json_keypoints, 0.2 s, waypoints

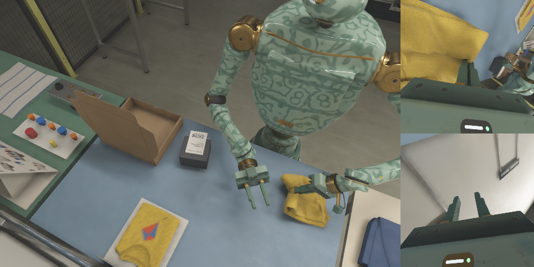R 513 12 214, 81 58 8, -59 79 15, 34. L 358 130 96, 16 -64 -75, 18 -73 66, 4. Base. Camera 854 -15 1060, -49 -26 -83, -43 90 -3
{"right": {"points": [416.1, -58.0, 205.1, 529.0, -9.4, 210.1, 497.3, 33.6, 218.2]}, "left": {"points": [338.4, 207.7, 185.7, 360.0, 121.8, 103.9, 355.7, 139.0, 88.1]}, "base": [0.0, 0.0, 0.000]}

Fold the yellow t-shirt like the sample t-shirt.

{"right": {"points": [416.2, -49.8, 207.2, 508.8, 26.8, 233.5, 469.4, 60.5, 218.1]}, "left": {"points": [338.4, 207.7, 185.8, 359.7, 123.0, 103.0, 356.1, 137.6, 89.5]}}
